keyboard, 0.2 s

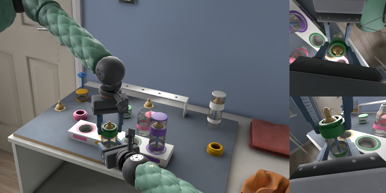R -83 601 808, -47 22 85, 88 0 48, 54. L -82 541 808, -1 100 0, -95 -1 -30, 57. Base. Camera 675, 3 45 89, 100 -6 0

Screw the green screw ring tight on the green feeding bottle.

R> x5 L> a1 f1 s1 q5 x6
